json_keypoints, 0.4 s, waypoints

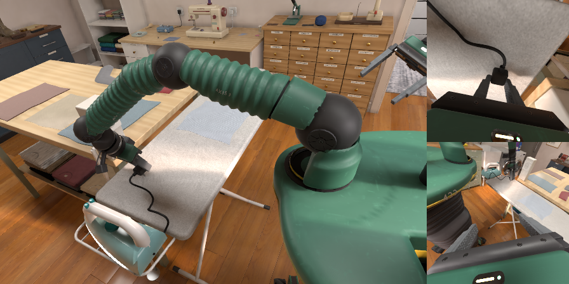R 410 -30 1118, -27 77 -58, 76 54 36, 110. L 259 716 917, 41 -15 -90, 34 94 0, 37. Base. Camera -333 318 1505, 76 18 -62, 14 -98 -11
{"right": {"points": [443.0, -121.6, 1188.0, 361.2, -65.1, 1094.5, 459.5, 5.7, 1141.8]}, "left": {"points": [209.9, 734.6, 1025.1, 268.7, 742.9, 917.0, 249.1, 689.5, 917.2]}, "base": [0.0, 0.0, 0.000]}

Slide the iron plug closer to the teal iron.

{"right": {"points": [443.1, -121.2, 1188.1, 361.2, -64.7, 1094.6, 459.5, 6.1, 1141.8]}, "left": {"points": [209.0, 735.7, 1026.2, 266.8, 742.2, 918.0, 249.1, 692.7, 918.4]}}
